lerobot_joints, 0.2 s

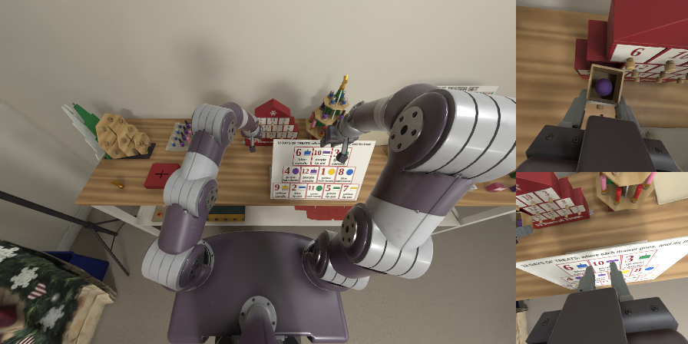R joints 15 4 13 114 16 25 -28, 464 -270 294, 43 1 -90, 0 -100 -1, 30. L joints -18 56 -2 82 -22 15 30, 647 19 144, 51 -7 -86, -14 -99 -1, 52. Torso joints 725. Base. Head 0 57. Camera 13 -1 788, 54 0 -84, 0 -100 0
{"right_j1.pos": 14.9, "right_j2.pos": 3.9, "right_j3.pos": 13.1, "right_j4.pos": 114.4, "right_j5.pos": 16.2, "right_j6.pos": 24.8, "right_j7.pos": -28.4, "right_grip.pos": 32, "left_j1.pos": -18.2, "left_j2.pos": 55.9, "left_j3.pos": -2.5, "left_j4.pos": 81.7, "left_j5.pos": -21.7, "left_j6.pos": 15.2, "left_j7.pos": 29.6, "left_grip.pos": 55, "t1.pos": 725.4, "forward.pos": 0.0, "left.pos": 0.0, "turn_left.pos": 0.0, "pan.pos": -0.1, "tilt.pos": 57.0}

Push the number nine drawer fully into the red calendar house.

{"right_j1.pos": 14.9, "right_j2.pos": 3.8, "right_j3.pos": 13.1, "right_j4.pos": 114.4, "right_j5.pos": 16.2, "right_j6.pos": 24.8, "right_j7.pos": -28.3, "right_grip.pos": 32, "left_j1.pos": -17.8, "left_j2.pos": 56.1, "left_j3.pos": -2.4, "left_j4.pos": 81.6, "left_j5.pos": -21.3, "left_j6.pos": 14.8, "left_j7.pos": 28.9, "left_grip.pos": 45, "t1.pos": 725.4, "forward.pos": 0.0, "left.pos": 0.1, "turn_left.pos": 0.0, "pan.pos": -0.1, "tilt.pos": 57.0}
